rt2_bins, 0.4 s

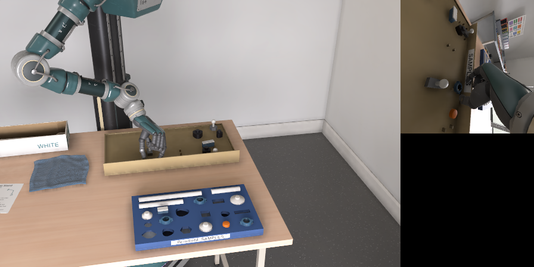R 243 -199 782, 15 -43 -89, 94 33 0, 23, tips 15 21 124, 15 74 126, 6 44 74, -10 41 66, -22 39 60. Base. Camera 1059 -1209 1600, -46 74 -49, 85 52 0

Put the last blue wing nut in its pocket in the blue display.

0 128 128 113 128 128 128 195 128 128 128 128 128 128 128 128 128 128 128 128 128 128 128 128 128 128
